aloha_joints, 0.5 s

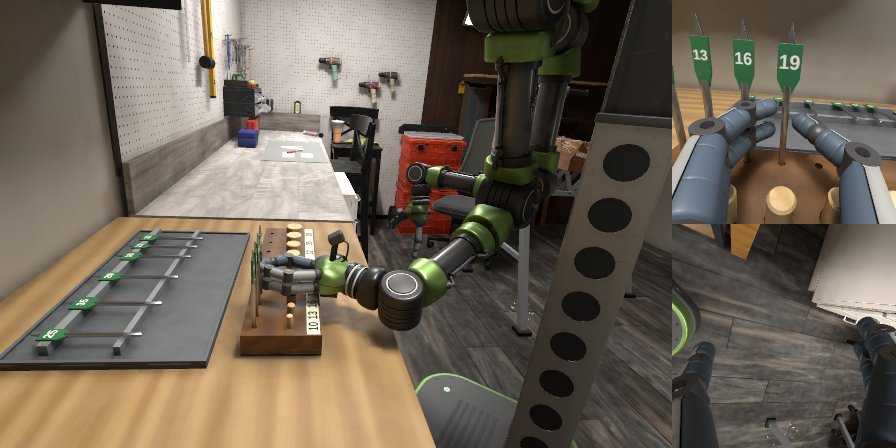R joints 5 -10 100 12 -106 19, 416 -230 691, 37 -5 -93, 84 -41 36, 126, tips 0 -75 146, 12 74 147, -12 74 147. L joints 77 -25 100 98 -77 -20, 338 510 878, 74 67 10, 67 -74 -1, 14, tips 0 16 145, 12 -15 147, -12 -15 147. Torso joints 594. Base. Camera -89 927 1177, 53 -78 -34, -81 -58 6
[1.342, -0.434, 1.748, 1.708, -1.336, -0.357, 0.11, 0.000, 0.016, 0.145, 0.012, -0.015, 0.147, -0.012, -0.015, 0.147, 0.088, -0.180, 1.753, 0.212, -1.849, 0.332, 1.00, 0.000, -0.075, 0.146, 0.012, 0.074, 0.147, -0.012, 0.074, 0.147, 0.594, 0.000, 0.000, 0.000]

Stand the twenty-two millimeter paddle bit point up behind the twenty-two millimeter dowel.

[1.399, -0.576, 1.992, 1.542, -1.396, -0.151, 0.11, 0.000, 0.016, 0.145, 0.012, -0.015, 0.147, -0.012, -0.015, 0.147, 0.088, -0.180, 1.753, 0.212, -1.849, 0.332, 1.00, 0.000, -0.075, 0.146, 0.012, 0.074, 0.147, -0.012, 0.074, 0.147, 0.594, 0.000, 0.000, 0.000]
